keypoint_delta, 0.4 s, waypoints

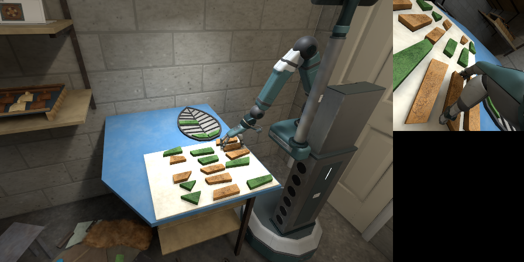R 221 682 900, 0 100 0, -99 0 -10, 96, tips 15 -13 123, 21 106 124, 4 104 125. Base. Camera 711, 1 54 84, 100 -2 0

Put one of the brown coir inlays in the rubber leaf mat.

R499469482493499503508500496t501510503i499492503m500499500 B500500500
